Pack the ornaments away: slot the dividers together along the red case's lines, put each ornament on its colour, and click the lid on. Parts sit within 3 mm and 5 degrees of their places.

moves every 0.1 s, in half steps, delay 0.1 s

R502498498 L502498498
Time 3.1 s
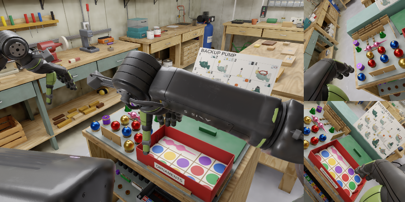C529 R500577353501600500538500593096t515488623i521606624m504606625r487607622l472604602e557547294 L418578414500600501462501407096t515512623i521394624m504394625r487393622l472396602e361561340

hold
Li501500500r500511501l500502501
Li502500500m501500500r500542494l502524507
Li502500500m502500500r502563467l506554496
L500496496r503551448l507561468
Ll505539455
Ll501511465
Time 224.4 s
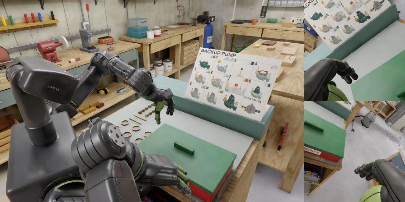C529 R499600328501600500587500549096t515488623i521606624m504606625r487607622l472604602e502588254 L510613426505600500438503421061t515491624i524416625m506416625r490460566l479461559e444568466

done
